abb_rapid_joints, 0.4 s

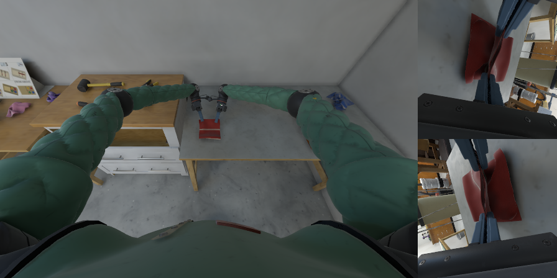R joints 73 18 -101 56 125 -93 -50, 818 -51 854, -68 26 -68, 71 0 -71, 3. L joints 74 17 -102 53 127 -93 -52, 830 47 854, -67 -29 -68, -71 0 71, 3. Torso joints 803. Base. Head 0 53. Camera 144 0 1553, 60 0 -80, 0 -100 0
T_ROB_R: MoveAbsJ [73.5,18.3,-100.7,56.4,124.8,-93.4,-49.8], vmax, fine, tool0;
T_ROB_R: g_MoveTo 2.7;
T_ROB_L: MoveAbsJ [73.9,17.0,-101.9,53.5,127.2,-93.0,-51.6], vmax, fine, tool0;
T_ROB_L: g_MoveTo 2.5;
Set_torso [802.7];
Set_base [0.0,0.0,0.0];
Set_head [0.0,52.7];

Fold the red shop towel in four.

T_ROB_R: MoveAbsJ [71.8,15.7,-100.3,50.4,124.8,-95.6,-52.4], vmax, fine, tool0;
T_ROB_R: g_MoveTo 17.7;
T_ROB_L: MoveAbsJ [73.0,14.1,-102.2,47.6,126.8,-96.2,-53.7], vmax, fine, tool0;
T_ROB_L: g_MoveTo 16.5;
Set_base [-0.1,0.0,0.0];
Set_head [-0.1,52.6];
